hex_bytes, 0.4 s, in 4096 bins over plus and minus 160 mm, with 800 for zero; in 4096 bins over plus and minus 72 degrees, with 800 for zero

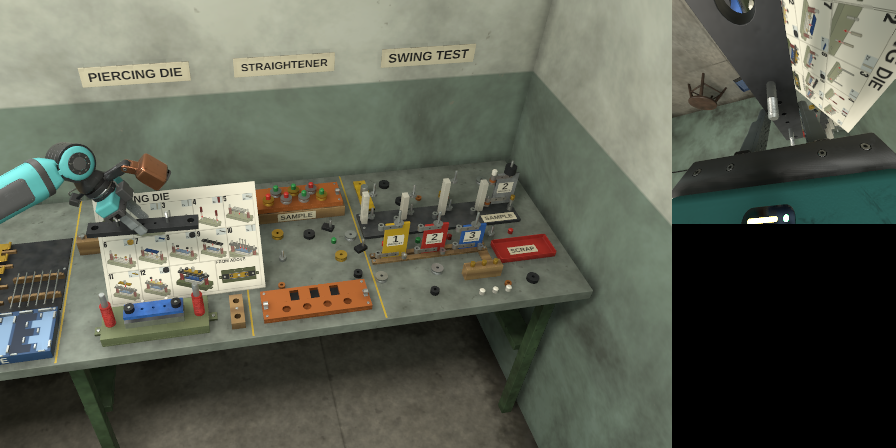R -433 1003 1108, 52 85 9, -16 0 99, 40. Base. Camera 1300, 2 67 75, 100 -3 0

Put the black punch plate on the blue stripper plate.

A295C1B197E78037E1BA6800800800
